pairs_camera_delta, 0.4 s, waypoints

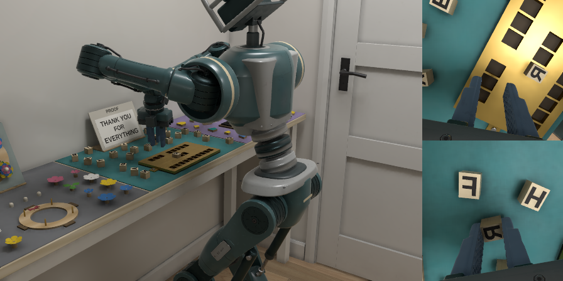R -220 -7 1891, 1 95 31, 97 7 -24, 23. L -186 8 1712, 4 91 42, 95 10 -31, 28. Base. Camera 609, 0 -95 -31

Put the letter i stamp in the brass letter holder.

R: position x=+6 y=-31 z=-16 rotation rx=+0.0 ry=+0.7 rz=+0.3 grip=-10 | L: position x=-116 y=-11 z=+11 rotation rx=+12.1 ry=-27.2 rz=-9.2 | base forward=+0 left=+0 turn_left=+0.0
